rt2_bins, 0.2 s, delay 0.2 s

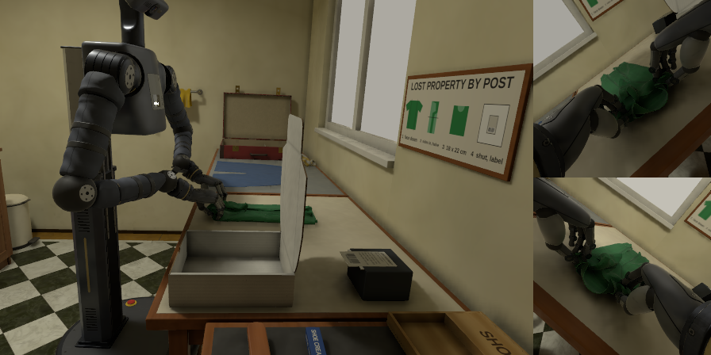R 317 -12 14, 28 24 -93, 89 31 35, 0, tips 18 46 121, 22 62 126, 4 60 124, -13 56 121, -28 58 109. L 309 112 14, 31 -20 -93, -92 18 -35, 0, tips 17 -44 121, 20 -60 125, 4 -59 124, -12 -56 122, -28 -58 109. Base. Camera 495 -1186 442, 0 97 -23, 100 1 5

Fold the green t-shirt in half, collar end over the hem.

0 128 128 131 128 128 128 255 128 128 128 128 128 128 128 128 128 128 128 128 128 127 128 128 129 131 128 128 128 255 128 127 128 128 128 128 127 129 129 128 128 128 128 128 128 128 128 128
